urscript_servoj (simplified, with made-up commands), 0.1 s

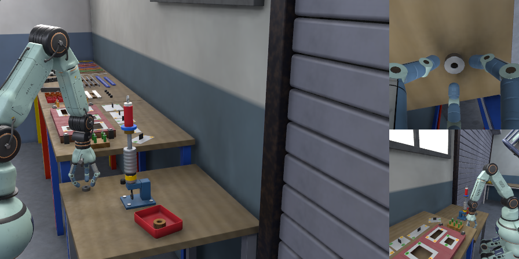R joints -21 22 131 -14 17 -86, 304 130 36, 0 0 -100, -50 87 0, 48, tips 0 -31 147, 28 16 147, -28 16 146. Torso joints 166. Base. Camera -319 -1431 753, 57 77 -29, 80 -60 0
servoj([-0.3649, 0.3819, 2.2925, -0.2403, 0.2961, -1.5033])
rq_move(170)
set_thumb([0.000, -0.031, 0.147])
set_index([0.028, 0.016, 0.147])
set_middle([-0.028, 0.016, 0.146])
set_torso([0.166])
set_base([0.000, 0.000, 0.0000])

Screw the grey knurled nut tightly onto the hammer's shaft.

servoj([-0.3625, 0.4181, 2.2901, -0.2698, 0.2621, -1.4752])
rq_move(181)
set_thumb([0.000, -0.029, 0.147])
set_index([0.026, 0.015, 0.147])
set_middle([-0.026, 0.015, 0.146])
